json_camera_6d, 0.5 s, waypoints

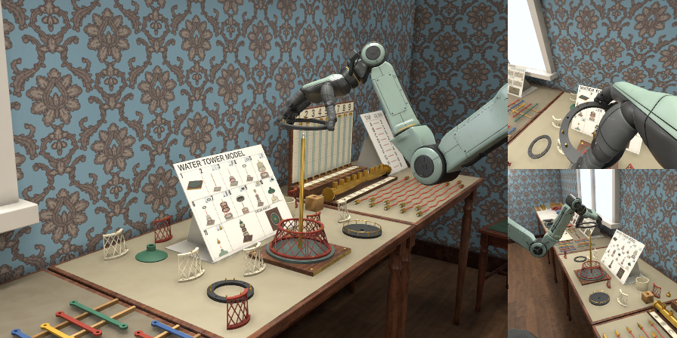R 142 -126 1467, -34 91 -25, -83 -16 54, 115, tips 18 -19 144, 27 133 145, 5 131 148, -16 124 146. Base. Camera 1348, 1 -98 -22
{"arm": {"position": [0.142, -0.126, 1.467], "rotation": [-0.447, -0.389, -0.806, -0.827, -0.164, 0.538], "gripper": 0.115, "thumb": [0.018, -0.019, 0.144], "index": [0.027, 0.133, 0.145], "middle": [0.005, 0.131, 0.148], "ring": [-0.016, 0.124, 0.146]}, "base": [0.000, 0.000, 0.000]}

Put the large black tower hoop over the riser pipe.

{"arm": {"position": [0.146, -0.090, 1.495], "rotation": [-0.465, -0.416, -0.781, -0.806, -0.166, 0.568], "gripper": 0.115, "thumb": [0.017, -0.004, 0.146], "index": [0.025, 0.113, 0.151], "middle": [0.007, 0.118, 0.149], "ring": [-0.016, 0.121, 0.146]}, "base": [0.000, 0.000, 0.000]}
